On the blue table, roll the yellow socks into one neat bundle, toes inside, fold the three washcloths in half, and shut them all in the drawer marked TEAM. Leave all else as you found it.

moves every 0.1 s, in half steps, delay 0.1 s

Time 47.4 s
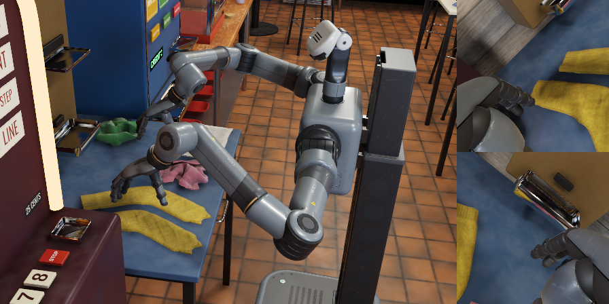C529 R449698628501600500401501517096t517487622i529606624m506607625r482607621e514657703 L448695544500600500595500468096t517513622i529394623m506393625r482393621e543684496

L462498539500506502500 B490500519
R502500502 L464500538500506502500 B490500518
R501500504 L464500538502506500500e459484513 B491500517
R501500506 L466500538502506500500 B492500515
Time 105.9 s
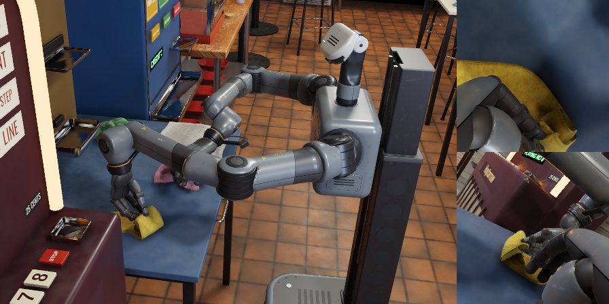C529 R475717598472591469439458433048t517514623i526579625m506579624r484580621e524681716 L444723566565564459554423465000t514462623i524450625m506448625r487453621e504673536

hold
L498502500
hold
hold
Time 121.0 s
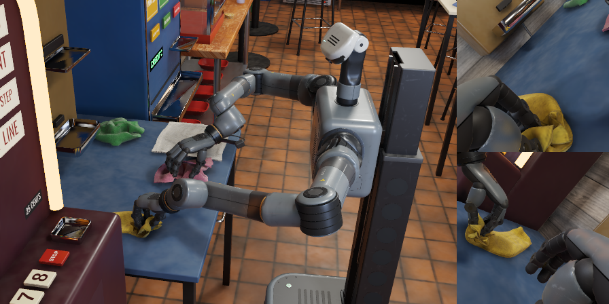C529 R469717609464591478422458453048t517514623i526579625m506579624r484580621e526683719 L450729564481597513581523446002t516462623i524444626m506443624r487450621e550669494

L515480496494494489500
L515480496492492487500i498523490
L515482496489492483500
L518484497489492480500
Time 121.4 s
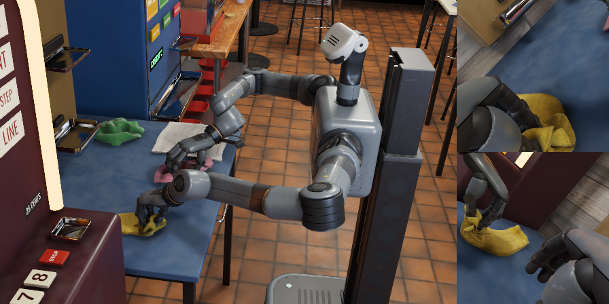C529 R469717609464591478422458453048t517514623i526579625m506579624r484580621e526683719 L453725562489599507586513450002t515462623i524444626m506443624r487450621e551665494

L518488499488492478500r500501500
L514490498488490478500e479496507
L510490498488490478500
L504492501490492477500
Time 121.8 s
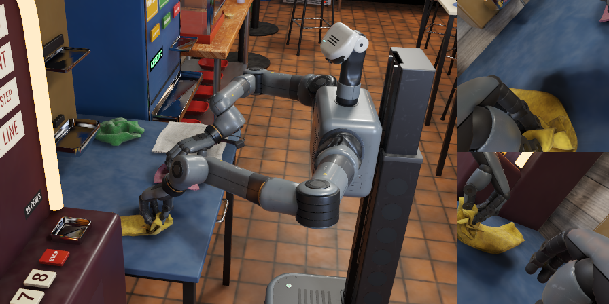C529 R469717609464591478422458453048t517514623i526579625m506579624r484580621e526683719 L457723561505600498589494455002t515462623i524445626m506443624r487451622e547664496

L498494502490492475500r500501499
L492494503490492475500
L488494504490492477500
L486496504492492477500
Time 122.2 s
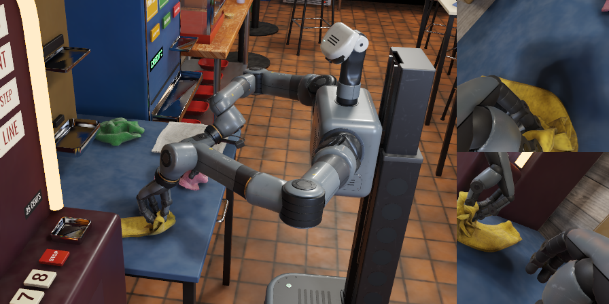C529 R469717609464591478422458453048t517514623i526579625m506579624r484580621e526683719 L457721561523597491589475462001t514462623i524446626m506443624r487451621e538668499

L483496505492492477500
L481496505490492477500r500501500
L481498505490492477500
L481498507490494477500
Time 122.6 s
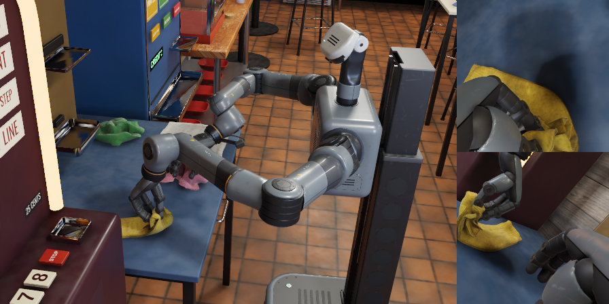C529 R469717609464591478422458453048t517514623i526579625m506579624r484580621e526683719 L455720562538592487586460468001t514462623i524446625m506443624r487451621e529670504

L481500505490494477500
L481502505492492477500
L481504505492492475500
L479506505492492477500
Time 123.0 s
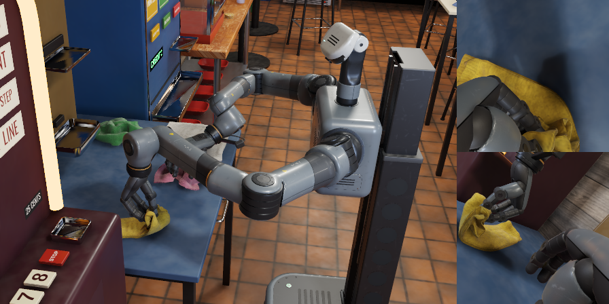C529 R469717609464591478422458453048t517514623i526579625m506579624r484580621e526683719 L451720563554582484579443475001t514462623i524446625m506443624r487451621e519672514

L479510505494492477500
L481514505494492477500
L481514505495492479500
L483512505495494483500
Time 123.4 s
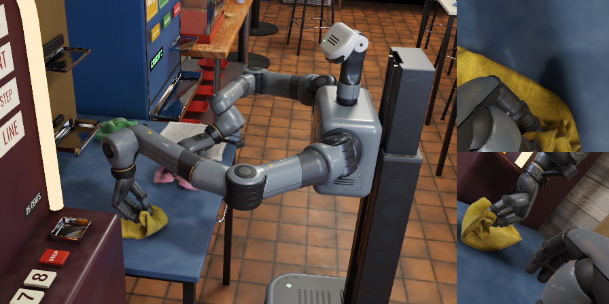C529 R469717609464591478422458453048t517514623i526579625m506579624r484580621e526683719 L446722564571568484566427484001t514462623i524446625m506443624r487451621e508674529

L486510502496496486500
L490508502496498490500
L494504501497498494500
hold
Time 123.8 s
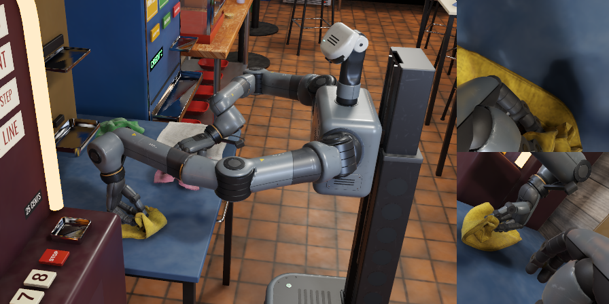C529 R469717609464591478422458453048t517514623i526579625m506579624r484580621e526683719 L444724565578560484559420488001t513462623i524446625m506443624r487451621e504675537

hold
L502500500
hold
hold
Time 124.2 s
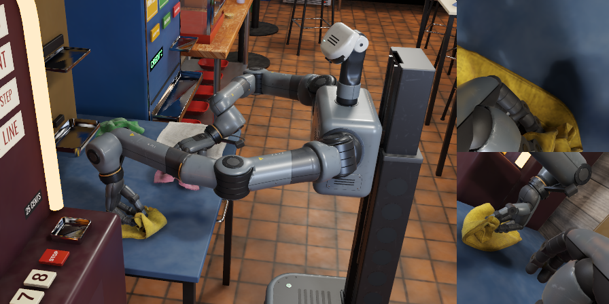C529 R469717609464591478422458453048t517514623i526579625m506579624r484580621e526683719 L444724565578560484559420488001t513462623i524447625m506443624r487451621e504675537

hold
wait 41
L496500499500498498500
L493500497500494498500
L489502494500490498500
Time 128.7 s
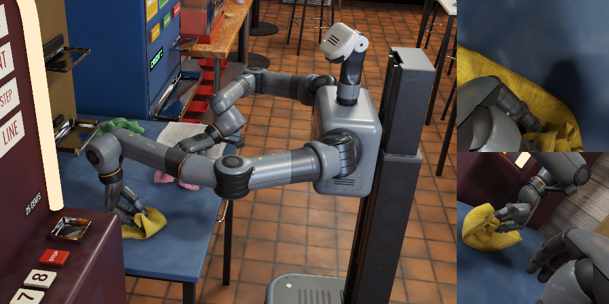C529 R469717609464591478422458453048t517514623i526579625m506579624r484580621e526683719 L443724565579560485559420489001t513462623i524447625m506443624r487451621e504675537

L485504492499486496500
L482506491499484496500
L484506490499484496500
L484508490500484498500
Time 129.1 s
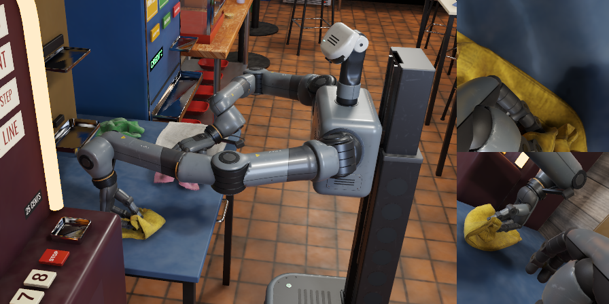C529 R469717609464591478422458453048t517514623i526579625m506579624r484580621e526683719 L440725564582557494557418495001t513462623i524447625m506443624r487451621e502675543

L487508492500486498500
L491508493500490498500
L495506497498492500500
hold
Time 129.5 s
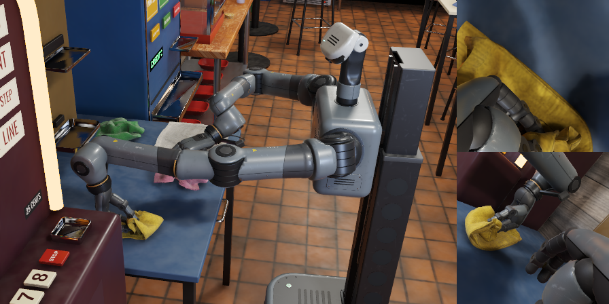C529 R469717609464591478422458453048t517514623i526579625m506579624r484580621e526683719 L437727562583556501556417501001t513462623i524447625m506443624r487451621e500676552

hold
L500500500
hold
hold
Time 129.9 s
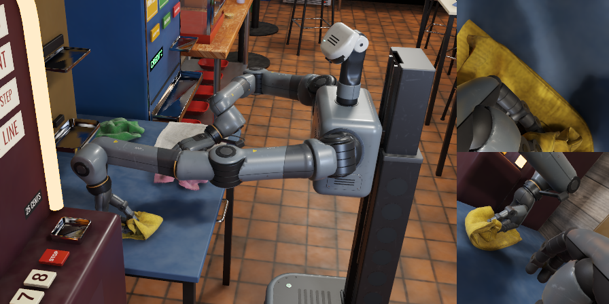C529 R469717609464591478422458453048t517514623i526579625m506579624r484580621e526683719 L437727562583556502556417502001t513462623i524447625m506443624r487451621e500676551

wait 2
Le497486509
L498498500e496476511
Re500500502 Le496468515
Re500502500 L498496498e498476512
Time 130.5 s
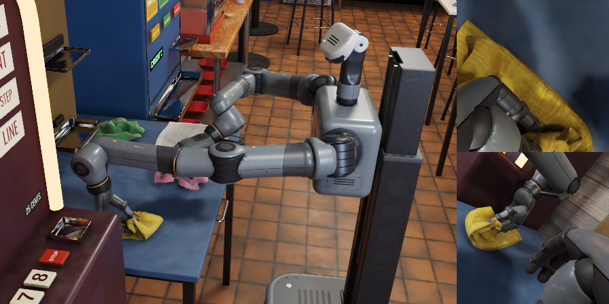C529 R469717609464591478422458453048t517514623i526579625m506579624r484580621e526683719 L437727562583556502556417502001t513462623i524447625m506443624r487451621e500672553

Le499484516
Re498500502 L498498498e501486516
L500498500500500502500e497484519
Le498490523
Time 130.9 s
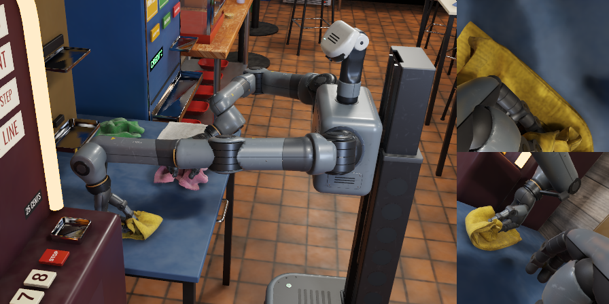C529 R469718609464591478422458453048t517514623i526579625m506579624r484580621e526684719 L437728562583556502556417502001t513462623i524447625m506443624r487451621e499669557

L498494500
L500498500e498508529
L500500500e500518536
L500498500e499522533
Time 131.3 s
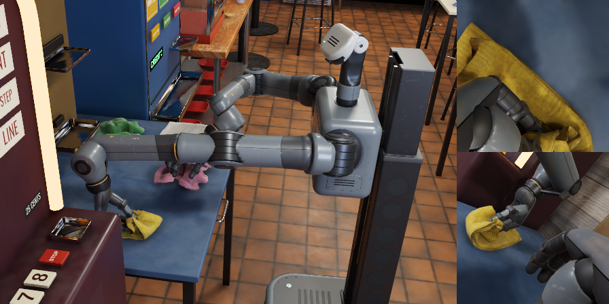C529 R469717609464591478422458453048t517514623i526579625m506579624r484580621e526683719 L437727562583556502556417502001t513462623i524447625m506443624r487451621e499670563

L502502502500500500500e500524524
L500500500e501516516
L502500498e500512510
Le502508510
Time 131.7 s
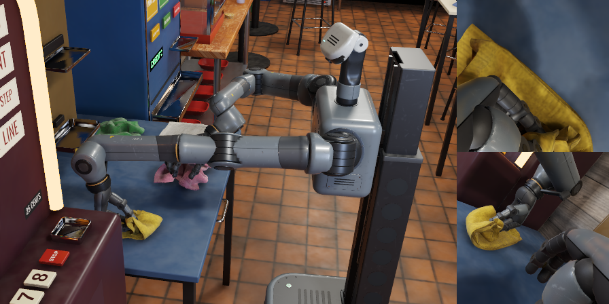C529 R469717609464591478422458453048t517514623i526579625m506579624r484580621e526683719 L437727562583556503556417502001t513462623i524447625m506443624r487451621e499673566

L504508499499500496500
L506516499499496494500
L498508498500494498500
Re500500500 L491496497500494502500
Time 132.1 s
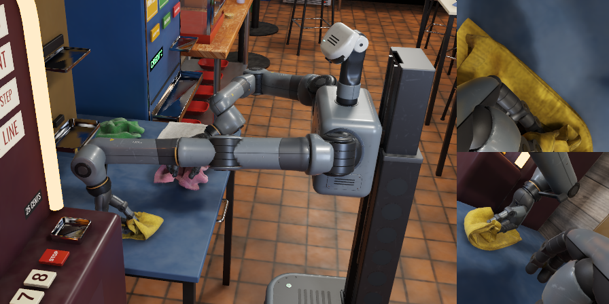C529 R469717609464591478422458453048t517514623i526579625m506579624r484580621e526683719 L438729562584554504554416503000t513462623i524447625m506444624r487451621e499673564

Lm500510496
hold
L500502500500500500500
L498500500t508466484
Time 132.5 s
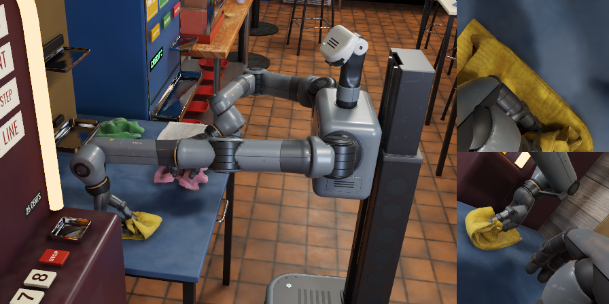C529 R469717609464591478422458453048t517514623i526579625m506579624r484580621e526683719 L437728562583556505556417504000t513462623i524447625m506444624r487451621e499673561

Li498521490
hold
Lm500511495r500501500
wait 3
L500494500
L500490500t507474488i499515493m500507497r500497500
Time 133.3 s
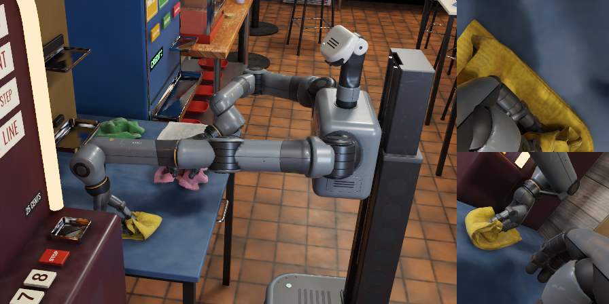C529 R469717609464591478422458453048t517514623i526579625m506579624r484580621e526683719 L436728562583556505556417504000t513462623i524447625m506444624r487452621e499673561

L500486502t505493496i500499498m500497499r499489501e500486472
L507488503t504511500i501484501m500488500r498478502e503472453
L510488498t503515501i502484500m500487500r499483500e505470455
L510492498t502517501i501485499m500488500r499492498e505478467
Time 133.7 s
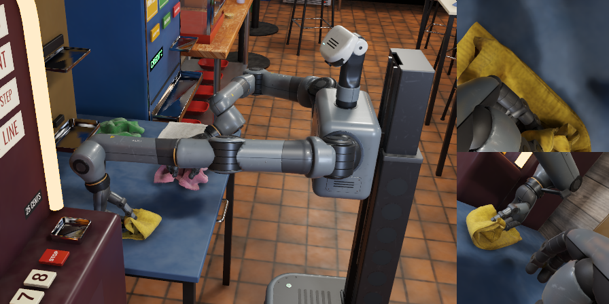C529 R469717609464591478422458453048t517514623i526579625m506579624r484580621e526684719 L437725562583556505556417504011t516465623i525438625m506437624r486437623e500668553

L504494501502500500500t500509500i501494499m500495500r500496498e502490486
Lt500503500i500499500m500499500e499500496
Lt500499500
hold
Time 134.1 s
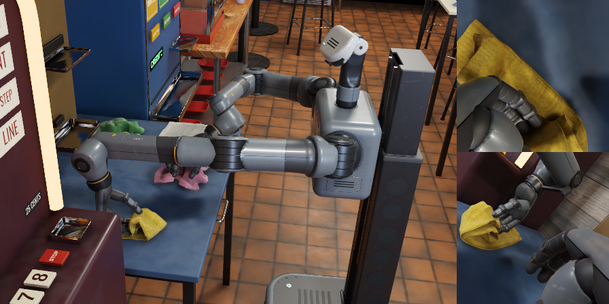C529 R469717609464591478422458453048t517514623i526579625m506579624r484580621e526683719 L438724562583556505556417503032t517478623i526429625m506429624r485431621e500667551

hold
hold
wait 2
L496498499
L492498499
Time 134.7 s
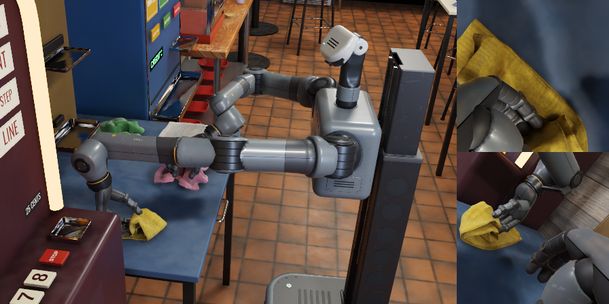C529 R469717609464591478422458453048t517514623i526579625m506579624r484580621e526683719 L438724562583556505556417503030t517476623i526430625m506430624r485430621e500667553

L490498504
L496500501
hold
hold
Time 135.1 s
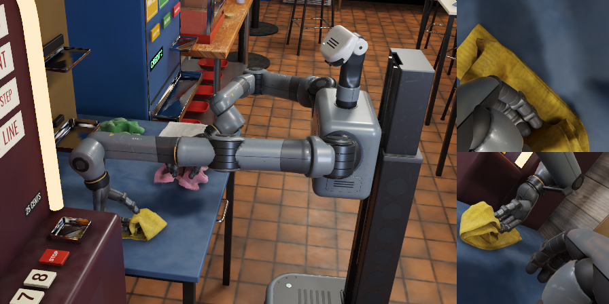C529 R469717609464591478422458453048t517514623i526579625m506579624r484580621e526683719 L436724563583556505556417503030t517476623i526430625m506430624r485430621e499671560

hold
hold
hold
hold
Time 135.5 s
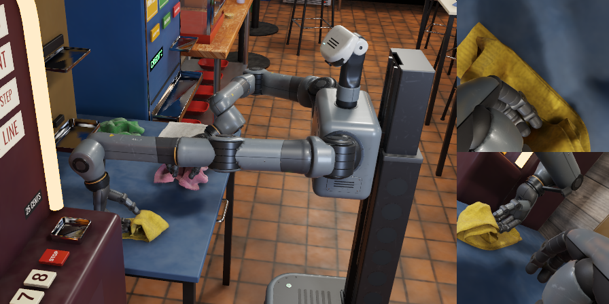C529 R469717609464591478422458453048t517514623i526579625m506579624r484580621e526683719 L436724562583556505556417503030t517476623i526430625m506430624r485430621e499671560

hold
L500498500
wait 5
L500502500
hold
hold
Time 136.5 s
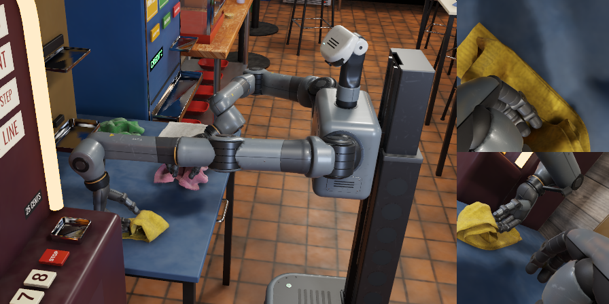C529 R469717609464591478422458453048t517514623i526579625m506579624r484580621e526683719 L436724562583556505556417503030t517476623i526430625m506430624r485430621e499671560

hold
L492490501501502506500t500506500i501494500m500495500r499494500e505482469
L492488501500502512500t500511500i501489500m500489500r499489500e509458430
L496486499499500516500t500514500i501486500m500486500r499487500e521446418
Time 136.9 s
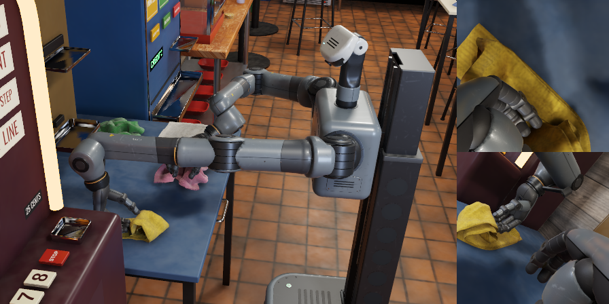C529 R469717609464591478422458453048t517514623i526579625m506579624r484580621e526683719 L435723563581558505558419503035t517479624i526427625m506427624r485427621e500667553

L499486496499500520500r499490500e526452419
L496480499500502526500t500506500
L496478501498504529500
L500480502499504531500
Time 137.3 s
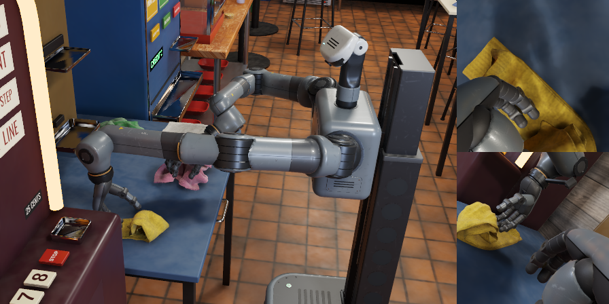C529 R469717609464591478422458453048t517514623i526579625m506579624r484580621e526683719 L434721562572569504569428503058t517490624i527416625m506415624r484416621e504659540

L502482502501504530500
L506482501501506530500
L508484501500506528500
L512486502500506528500
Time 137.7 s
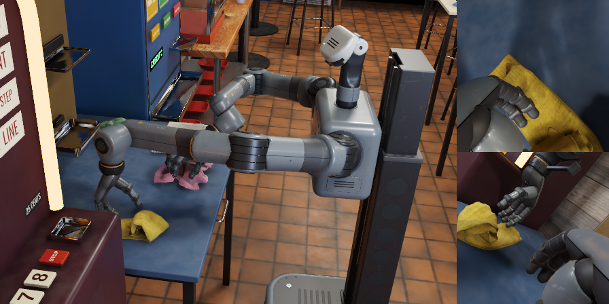C529 R469717609464591478422458453048t517514623i526579625m506579624r484580621e526683719 L434716562552585501585448500060t517491624i527415625m506415624r484415621e515651524

L514488502501506530500
L514490502501506530500
L514492500500506528500
L514496500500506528500
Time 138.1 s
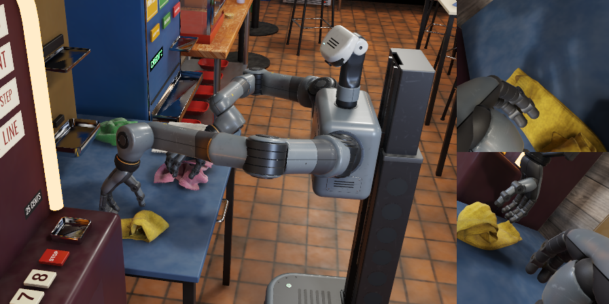C529 R469717609464591478422458453048t517514623i526579625m506579624r484580621e526683719 L437714562531595499595469496060t517491624i527415625m506415624r484415621e525649514

L514500502500506528500e543496465
L516502499502506528500e543500467
L516500499503506530500e543506467
L516502499502506528500
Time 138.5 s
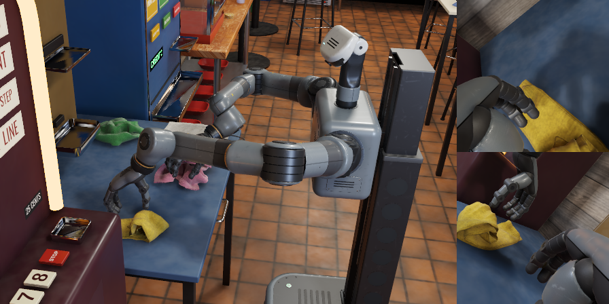C529 R469717609464591478422458453048t517514623i526579625m506579624r484580621e526683719 L439714562510600500599490491060t517491624i527415625m506415624r484415621e534649507

L514504500502506524500
L510504500503504518500
L508502501502504512500
L504502501501502506500
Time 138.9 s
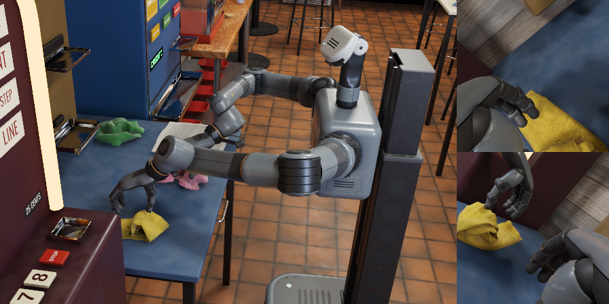C529 R469717609464591478422458453048t517514623i526579625m506579624r484580621e526683719 L441714562494600501599506488060t517491624i527415625m506415624r484415621e539651503

hold
L500500500
hold
hold
hold
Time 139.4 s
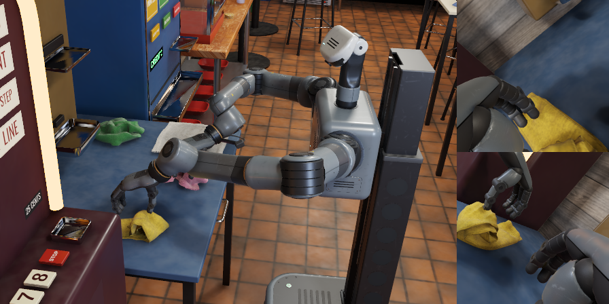C529 R469717609464591478422458453048t517514623i526579625m506579624r484580621e526683719 L441715562491600502599509487060t517491624i527415625m506415624r484415621e540651502

hold
L502500500
hold
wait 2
L504504501500502500500t500503500i500497500m500497500r500497500e498488500
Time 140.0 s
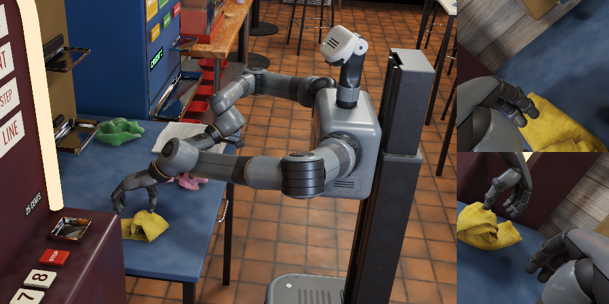C529 R469717609464591478422458453048t517514623i526579625m506579624r484580621e526683719 L441715562491600502599509487060t517491624i527415625m506415624r484415621e541651502

L509510503500504498500
L512516502500506498500
L514522502500508498500
L512522500500508498500
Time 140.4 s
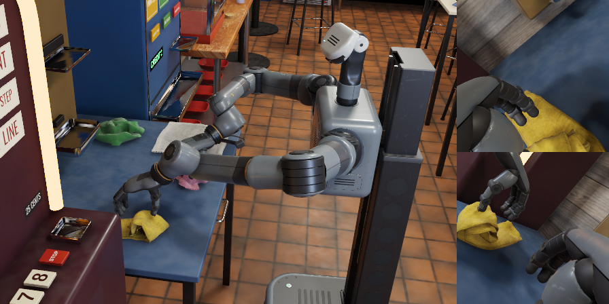C529 R469717609464591478422458453048t517514623i526579625m506579624r484580621e526682719 L444717563493600502598508484065t517494624i527413625m506412624r484412621e541650502

L510526500500508498500
L508528501500506500500
L504530501501504504500
L502528500
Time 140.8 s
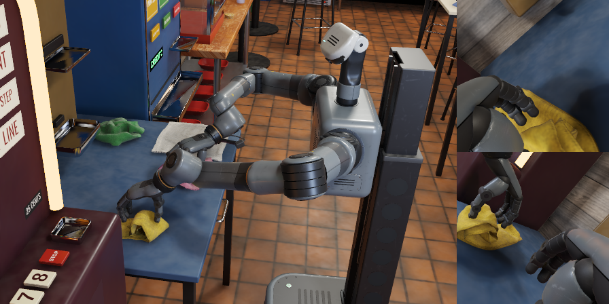C529 R469717609464591478422458453048t517514623i526579625m506579624r484580621e526682719 L445723563493600502597507479065t517494624i527413625m506412624r484412621e541651501

L502526500501500504500
L502520500501500504500
L502516500501500504500
hold
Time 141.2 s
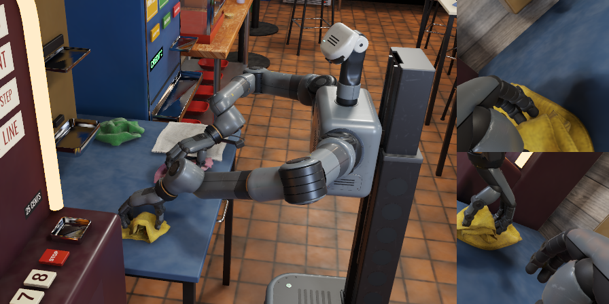C529 R469717609464591478422458453048t517514623i526579625m506579624r484580621e526682719 L446728563489599503597511479065t517494624i527413625m506412624r484412621e541654500

hold
L500500500
Lt500501500
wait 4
Lt500495500i500504500m500505500r500505500
L498500500
Lt500495500m500505500r500505500
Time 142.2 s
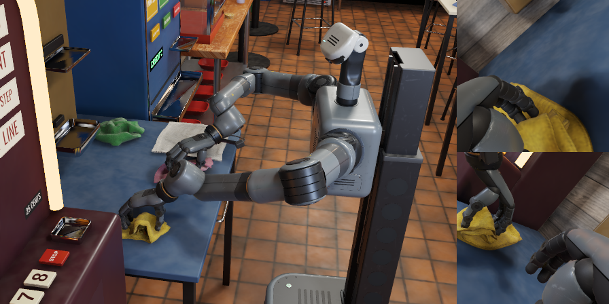C529 R469717609464591478422458453048t517514623i526579625m506579624r484580621e526682719 L446728563489599503597511479062t517493624i527414625m506414624r484414621e541654500

Lt500495500i500504500m500505500r500505500
Lt500496500i500504500m500505500r500505500
Lt500496500i500504500m500505500r500505500
Lt500496500i500505500m500505500r500505500
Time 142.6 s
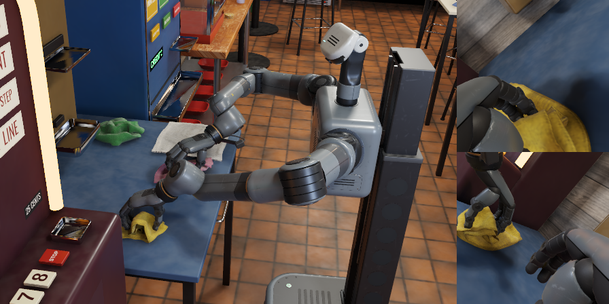C529 R469717609464591478422458453048t517514623i526579625m506579624r484580621e526682719 L445728563489599503597511479052t517488624i527419625m506420624r485421621e541654500

Lt500496500i500505500m500505500r500505500
Lt500496500i500505500m500505500r500505500
Lt500496500i499506500m500505500r500505500
Lt500496500i499506500m500505500r500505500
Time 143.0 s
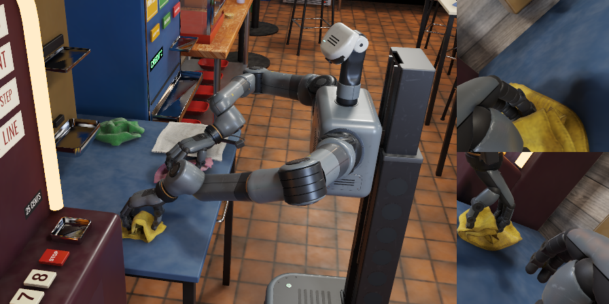C529 R469717609464591478422458453048t517514623i526579625m506579624r484580621e526682719 L445728563489599503597511479043t517485624i526424625m506426624r485426621e541654500

Lt500496500i499506500m500505500r500505500
Lt500495500i499507500m500505500r500505500
Lt500495500i499507500m500505500r500505500
Lt500495500i499507500m500505500r500505500
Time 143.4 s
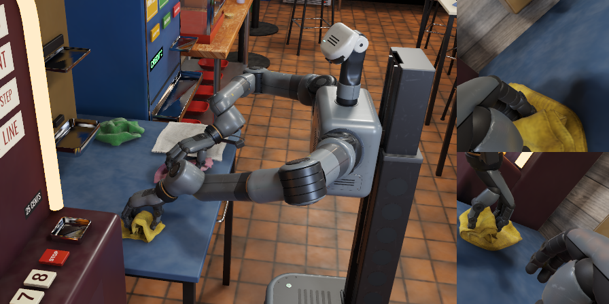C529 R469717609464591478422458453048t517514623i526579625m506579624r484580621e526682719 L445728563489599503597511479033t517481624i526431625m506432624r486432621e541654500

Lt500495500i499507499m500505500r500505500
Lt500495500i499507499m500505500r500505500
Lt500494500i499507500m500505500r500505500
Lt500494500m500505500r500505500
